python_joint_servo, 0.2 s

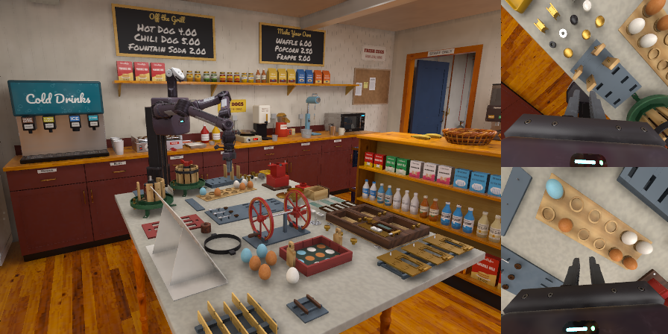R joints 99 33 -126 65 -64 19 -55, 597 -298 170, 0 0 -100, 1 100 0, 18. L joints 109 18 -120 101 -64 13 -10, 460 61 222, 0 0 -100, -1 -100 0, 18. Torso joints 856. Base. Camera 1250 -2098 621, -27 94 -22, 96 27 -1
right.servo_j([1.720, 0.569, -2.198, 1.132, -1.109, 0.336, -0.957])
right.gripper.move(0.018)
left.servo_j([1.909, 0.320, -2.090, 1.762, -1.110, 0.232, -0.166])
left.gripper.move(0.018)
torso.move(0.856)
base.move(0.000, 0.000, 0.000)

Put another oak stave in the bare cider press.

right.servo_j([1.720, 0.569, -2.199, 1.130, -1.109, 0.338, -0.958])
left.servo_j([1.897, 0.286, -2.099, 1.725, -1.097, 0.239, -0.227])
left.gripper.move(0.029)
